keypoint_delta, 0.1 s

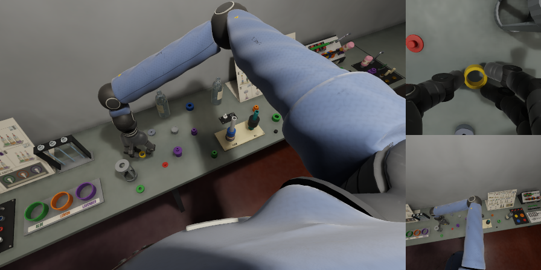R -289 822 433, 0 100 0, -100 0 -1, 22, tips 0 -23 177, 15 23 178, -15 21 178. Base. Head -21 57. Camera 890, 0 84 54, 100 0 0

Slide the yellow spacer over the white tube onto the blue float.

R503499501485500500514500500t500505499i500495499m500497499 B500500500 E501500
